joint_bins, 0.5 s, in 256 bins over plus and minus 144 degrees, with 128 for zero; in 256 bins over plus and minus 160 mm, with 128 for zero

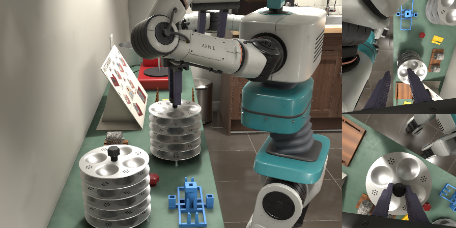R joints 92 -1 -83 91 -88 96 -137, 370 84 1011, 0 0 -100, -75 66 0, 30. L joints 114 55 -42 132 -37 111 -134, 205 191 1233, 16 -20 -97, 80 61 0, 42. Torso joints 397. Base. Camera -220 1264 1495, 42 -82 -38, -89 -45 -2

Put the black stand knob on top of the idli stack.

129 128 127 128 129 127 183 2 128 128 128 128 128 128 128 83 128 128 128 128
